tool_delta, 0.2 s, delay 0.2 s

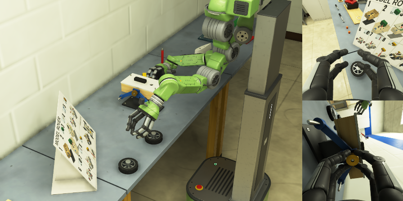R -4 1165 2094, -51 1 -86, -14 -99 7, 6, tips 19 -11 146, 18 11 145, -18 11 146, -18 -10 146. L -77 1074 1475, -59 64 -49, -63 0 77, 22, tips 18 19 147, 18 -19 146, -18 -19 147, -18 20 146. Base. Camera 1293, 0 53 85, 100 0 0

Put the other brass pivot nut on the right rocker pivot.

R501500500500501606494t500504498i500493497m501494497r500506497 L500500500r500500500 B500500500
